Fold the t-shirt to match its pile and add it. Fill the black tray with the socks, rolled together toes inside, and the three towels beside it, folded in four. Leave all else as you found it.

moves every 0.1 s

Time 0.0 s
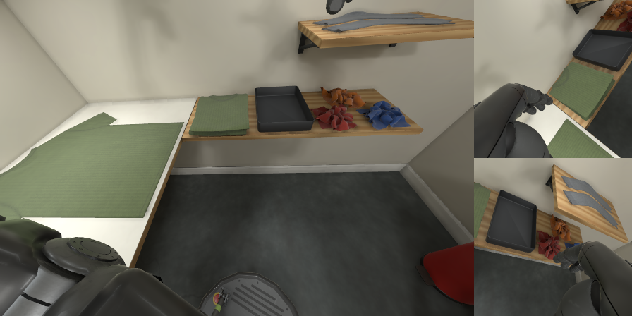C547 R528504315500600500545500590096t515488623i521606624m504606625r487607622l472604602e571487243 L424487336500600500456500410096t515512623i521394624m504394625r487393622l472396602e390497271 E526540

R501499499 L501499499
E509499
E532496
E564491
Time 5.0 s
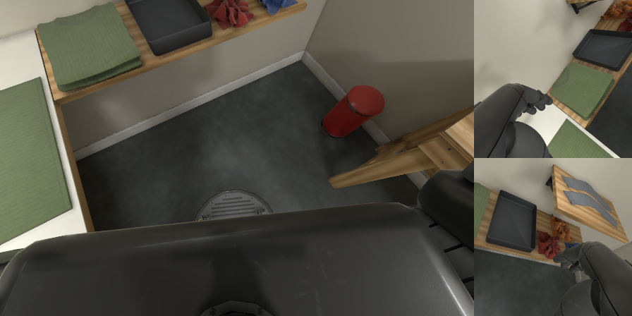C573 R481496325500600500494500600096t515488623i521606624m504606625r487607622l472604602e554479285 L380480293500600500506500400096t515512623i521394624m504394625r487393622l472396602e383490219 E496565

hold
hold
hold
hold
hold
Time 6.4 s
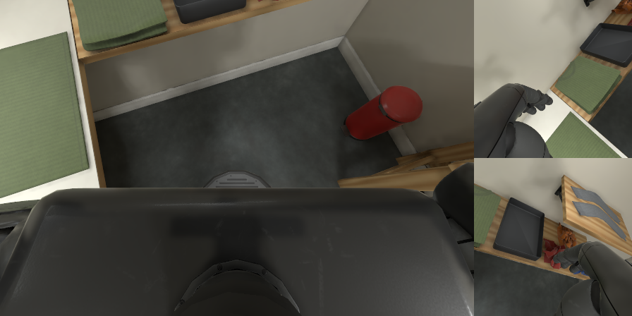C577 R487495328500600500500500600096t515488623i521606624m504606625r487607622l472604602e557478283 L384479301500600500500500400096t515512623i521394624m504394625r487393622l472396602e383489228 E500569

B522491543
B524490547
B526489551
B529488556
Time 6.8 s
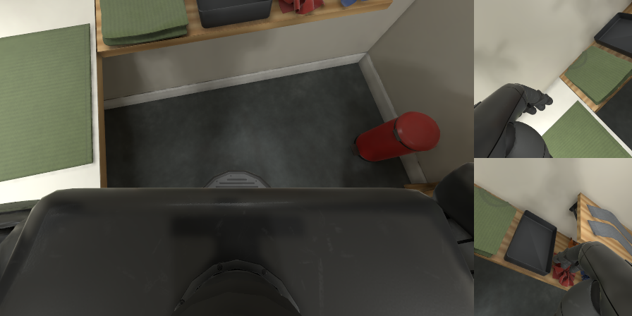C577 R487495328500600500500500600096t515488623i521606624m504606625r487607622l472604602e557478283 L384479301500600500500500400096t515512623i521394624m504394625r487393622l472396602e382489228 E500569

B531487560
B533486564
B536485569
B537485572
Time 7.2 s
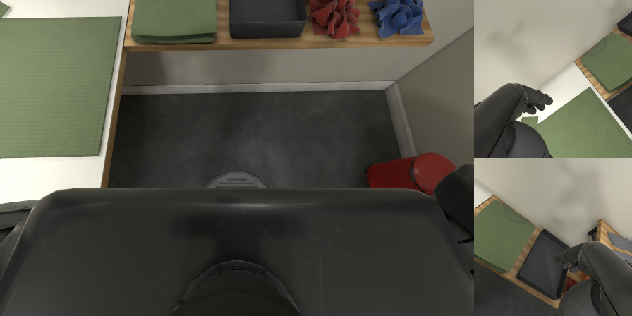C577 R487495328500600500500500600096t515488623i521606624m504606625r487607622l472604602e557478283 L384479301500600500500500400096t515512623i521394624m504394625r487393622l472396602e382489228 E500569

B538485574
B540484576
B542483580
B542484581
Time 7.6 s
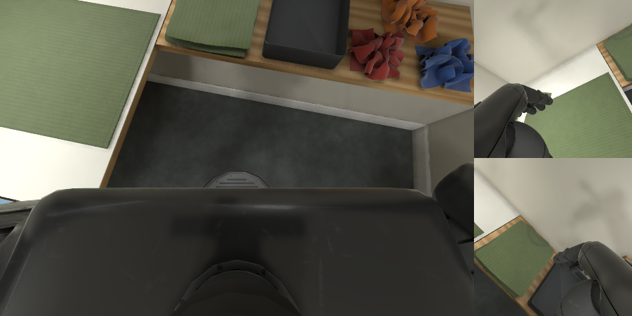C577 R487495328500600500500500600096t515488623i521606624m504606625r487607622l472604602e556478287 L384479301500600500500500400096t515512623i521394624m504394625r487393622l472396602e383489227 E500569

B543483583
B545483585
B545483586
B544483585
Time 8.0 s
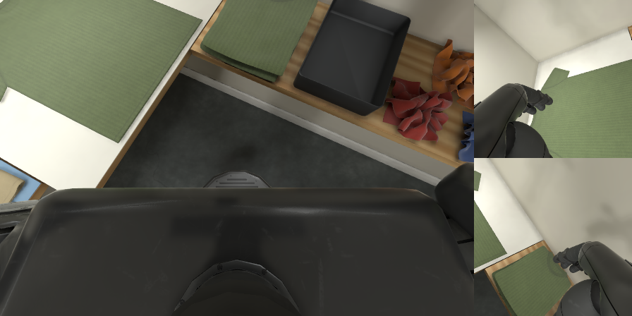C577 R487495328500600500500500600096t515488623i521606624m504606625r487607622l472604602e556478283 L384479301500600500500500400096t515512623i521394624m504394625r487393622l472396602e382489228 E500569

B544482585
B545482586
B544483584
B544483584
